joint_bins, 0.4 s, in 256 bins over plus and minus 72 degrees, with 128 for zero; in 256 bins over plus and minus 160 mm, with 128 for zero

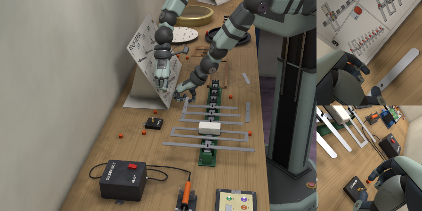R joints 115 -1 13 75 -14 -12 -38, 613 -46 923, 0 0 -100, 68 74 0, 14, tips 14 21 90, 14 57 92, 5 37 62, -8 34 55. L joints 106 -13 24 86 2 12 -31, 513 -63 825, 0 1 -100, -72 70 0, 16, tips 14 -19 90, 14 -60 92, 5 -37 62, -9 -34 55. Torso joints 766. Base. Camera 1346 1050 1638, -46 -73 -51, -83 56 -5

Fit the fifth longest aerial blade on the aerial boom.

128 128 128 128 128 128 128 44 128 128 128 128 128 128 128 128 128 128 128 128 122 127 126 124 126 131 126 52 128 128 128 128 128 128 128 128 128 128 128 128 128 128 128 128
